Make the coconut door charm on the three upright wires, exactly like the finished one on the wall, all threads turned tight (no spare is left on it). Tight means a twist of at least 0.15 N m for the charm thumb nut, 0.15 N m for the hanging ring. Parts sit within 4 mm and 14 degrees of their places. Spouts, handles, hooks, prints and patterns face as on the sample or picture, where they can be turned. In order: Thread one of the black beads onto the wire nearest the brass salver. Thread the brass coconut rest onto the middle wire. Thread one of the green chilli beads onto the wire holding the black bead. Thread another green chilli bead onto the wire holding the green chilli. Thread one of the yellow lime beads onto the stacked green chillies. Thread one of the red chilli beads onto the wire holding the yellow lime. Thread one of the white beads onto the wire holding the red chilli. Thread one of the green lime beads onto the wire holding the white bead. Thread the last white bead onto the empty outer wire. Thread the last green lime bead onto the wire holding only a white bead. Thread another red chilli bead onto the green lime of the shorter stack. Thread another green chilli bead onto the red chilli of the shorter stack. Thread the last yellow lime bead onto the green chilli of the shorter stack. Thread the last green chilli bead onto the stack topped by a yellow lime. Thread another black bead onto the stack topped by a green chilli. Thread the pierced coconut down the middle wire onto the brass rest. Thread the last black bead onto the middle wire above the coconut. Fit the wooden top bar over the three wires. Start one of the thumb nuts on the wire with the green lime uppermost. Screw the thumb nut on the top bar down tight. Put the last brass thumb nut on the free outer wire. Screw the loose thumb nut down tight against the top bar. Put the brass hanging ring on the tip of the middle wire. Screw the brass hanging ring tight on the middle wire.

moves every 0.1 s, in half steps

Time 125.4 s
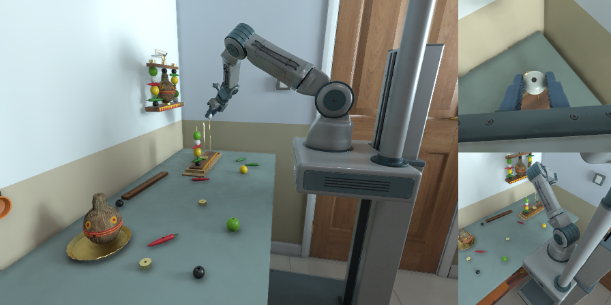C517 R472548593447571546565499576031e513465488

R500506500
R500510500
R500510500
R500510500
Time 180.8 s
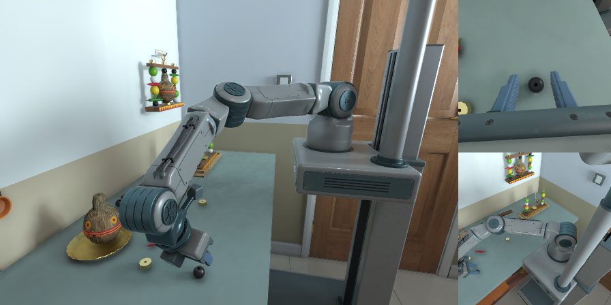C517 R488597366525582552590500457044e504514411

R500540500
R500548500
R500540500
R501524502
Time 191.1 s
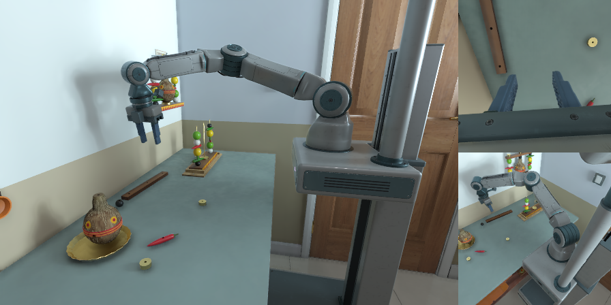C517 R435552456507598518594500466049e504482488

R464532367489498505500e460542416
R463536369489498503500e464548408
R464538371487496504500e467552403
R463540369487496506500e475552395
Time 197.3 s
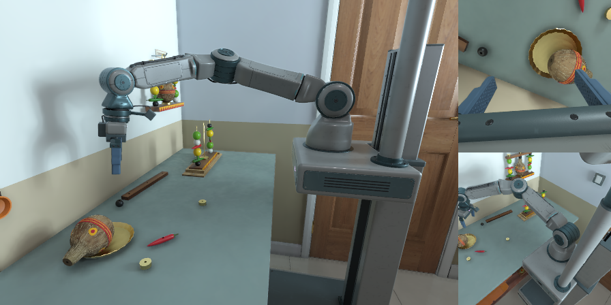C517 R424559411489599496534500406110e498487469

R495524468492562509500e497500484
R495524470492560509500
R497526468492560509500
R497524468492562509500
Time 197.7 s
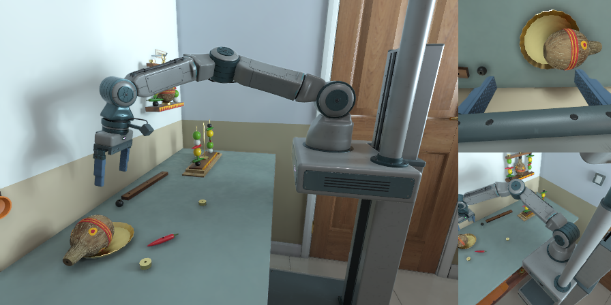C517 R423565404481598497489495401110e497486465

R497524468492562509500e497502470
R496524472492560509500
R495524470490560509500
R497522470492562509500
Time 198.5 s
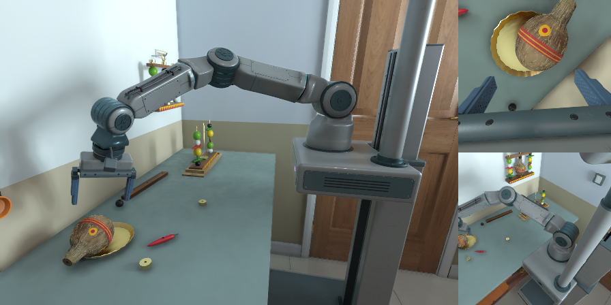C517 R421576391471595509417479449110e496490447

R497522470492562509500
R497524470492560509500
R496522472492556509500
R497520476494550508500e505534455
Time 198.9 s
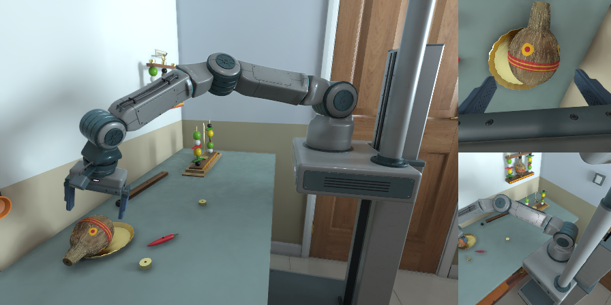C517 R420581385471594517405472490110e497495434

R499516482495540506500e504532465
R500512485497528503500
R500506492499516502500
hold
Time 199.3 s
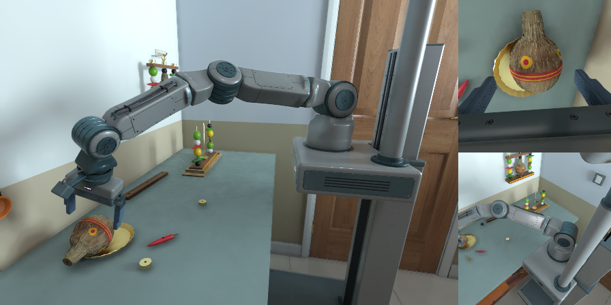C517 R420583382472594520405470508110e498500428

hold
hold
hold
hold
R499498502
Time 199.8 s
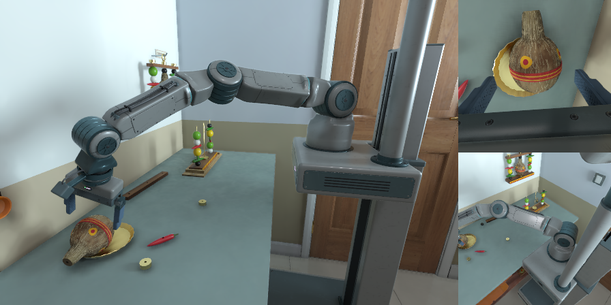C517 R420583382472594520405470507110e498500428

hold
hold
hold
R495520504502502508500
R488542510506502513500
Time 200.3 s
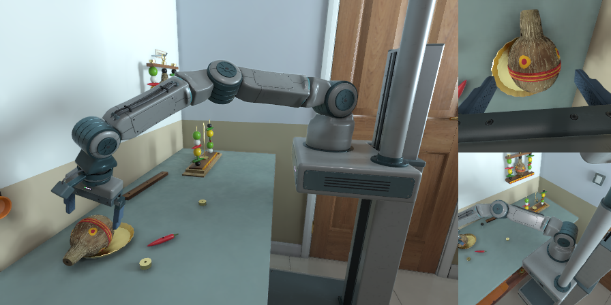C517 R419584383470593521406468508110e498501428

R485556513507502510500
R481558514507502508500
R481552514
R483540513
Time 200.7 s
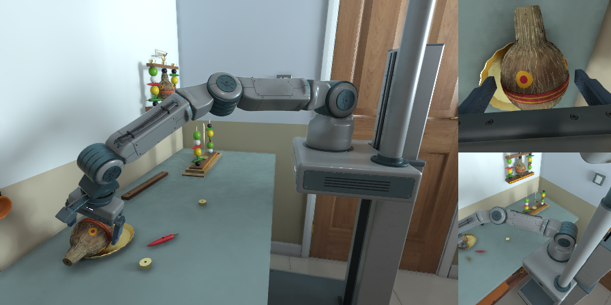C517 R416595385465590525408462508110e498510424

R492522507
hold
R500500500
hold
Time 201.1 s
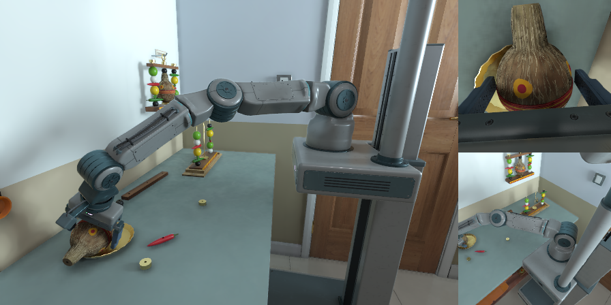C517 R415599386465590525408462507110e499513423

R500500500500500500460
R500500500500500500460
R500500500500500500460
R500498500500500500490
R500498500500500500490
R500498500500500500490
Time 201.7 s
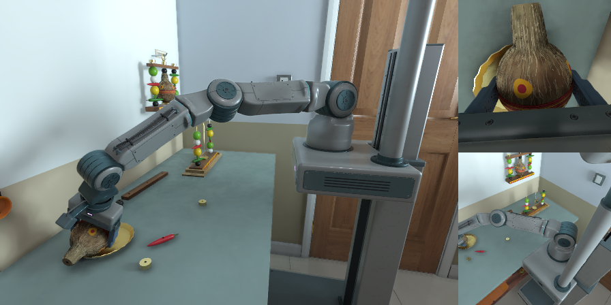C517 R415599387465590526408462507091e499513423

hold
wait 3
R500482500
R502462501498500501500
R510442514492502500500e490434549
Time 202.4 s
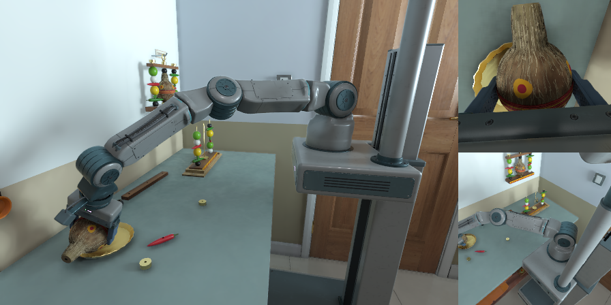C517 R415596386465590525408462508091e498509424

R521434527484502501500e488408585
R533438547471502502500
R544450558463502501500
R549464567460502499500
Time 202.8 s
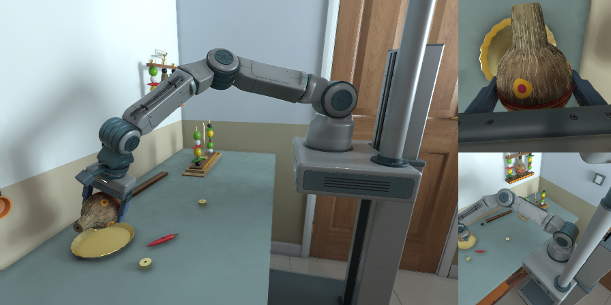C517 R421583395463593508409462516091e497488447

R550470564460502499500
R552474564461502501500e536418598
R552472564459502502500e547416580
R553472566459502502500e550428575
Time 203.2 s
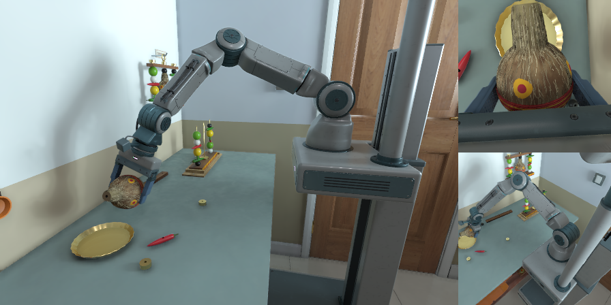C517 R432578408462591482409467527091e504471468

R552472568461504501500e548444577
R551472572461504503500e550460590
R550472575459504504500e553488620
R551472579459506504500
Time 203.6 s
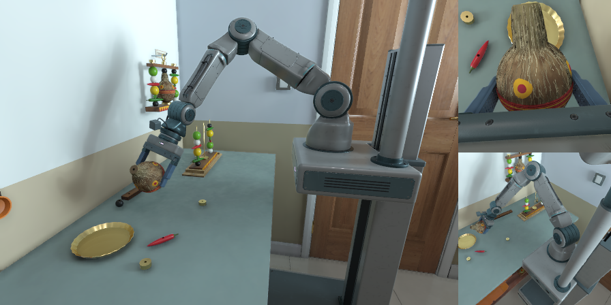C517 R443572423459581458411475538091e515462488

R551472581460508506500
R552470583461508508500
R550468585461510508500
R550466591463512509500
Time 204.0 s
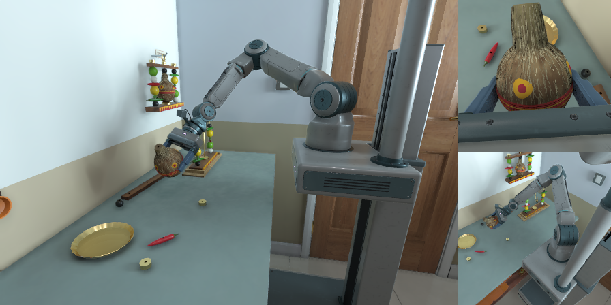C517 R453566438454567442414482548091e534476524

R551466595464514511500
R550466596466514512500e670658614
R546468599468516512500e669660577
R544472599472520511500
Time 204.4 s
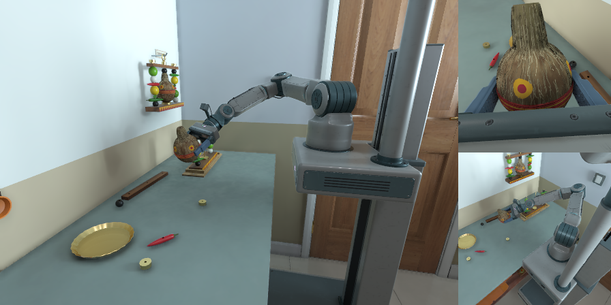C517 R463559459442546433421490560091e569506548

R544474599476522511500e653616517
R541474603481526512500e646602498
R538476608483528511500e633580485
R535476609487530512500e616554478
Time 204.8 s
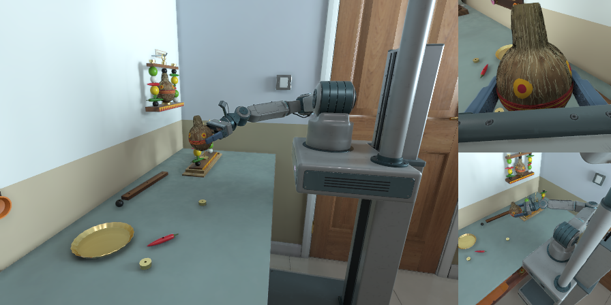C517 R474553484426528439436495577091e600527549

R533478609489532512500e605540473
R529480612491534511500e593534470
R528480615491534511500e578530468
R524480616493534511500e568526469
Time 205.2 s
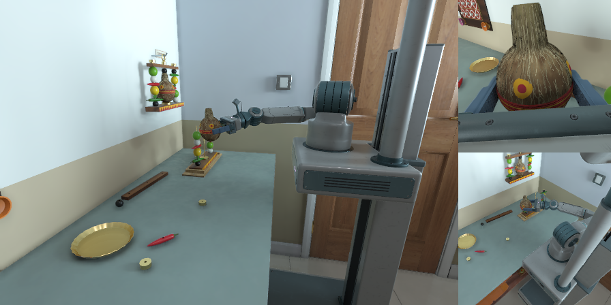C517 R480549505412519455454496589091e621535542

R520480617495534510500e555520473
R517482618494534508500e539516478
R511486620494534508500e526512484
R504488620496532507500
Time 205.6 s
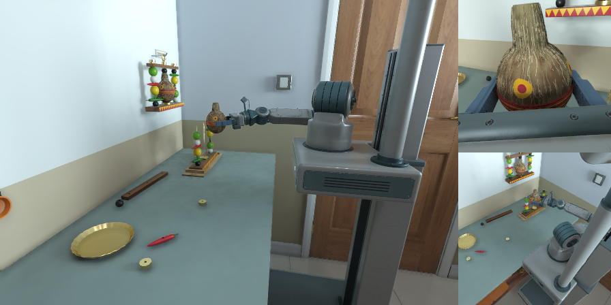C517 R484545534402510481481499598091e630539537

R498490618497530505500
R492492605499526502500
R487496589499520502500
R487498567501514502500
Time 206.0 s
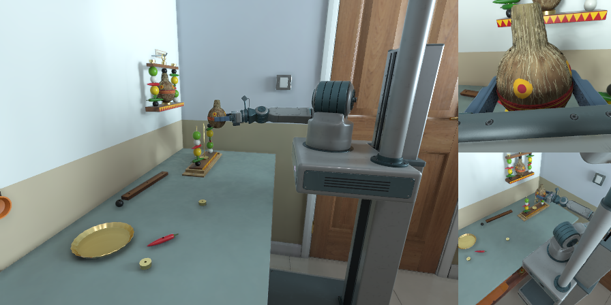C517 R483544557400507500500500600091e628537539

R488498543500510500500
R494498521
hold
hold
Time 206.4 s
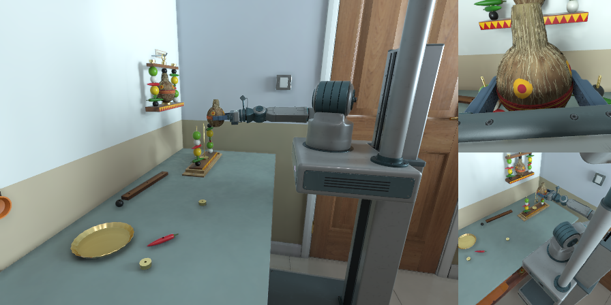C517 R482543563400507504504500600091e626536540

hold
hold
hold
R501500498
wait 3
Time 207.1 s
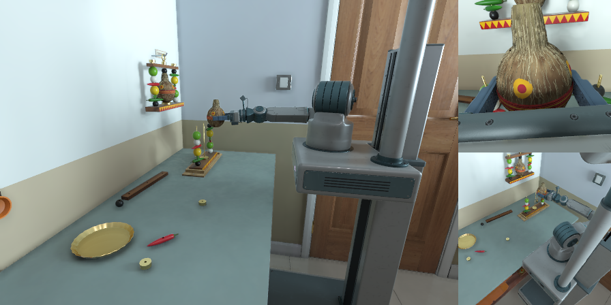C517 R482544562400507504504500600091e626536540

R491488498
R480476497
R466466498500498500500
R456462499
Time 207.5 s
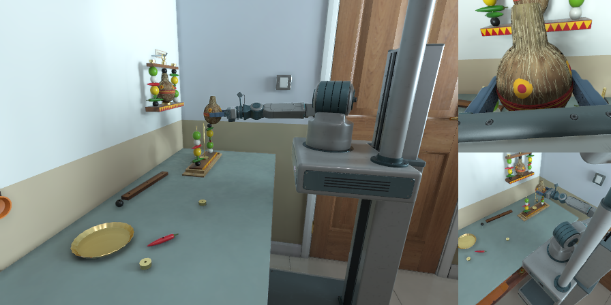C517 R476538562400507503503500600091e623531542

R448470501501498498500
R447484503
R456498505
R470506505
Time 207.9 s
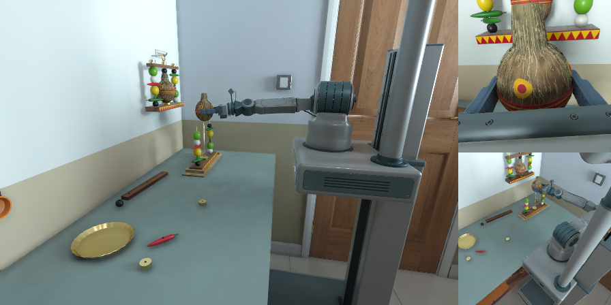C517 R466536563400509502502500600091e612524547

R486506502
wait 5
R502498499
hold
hold
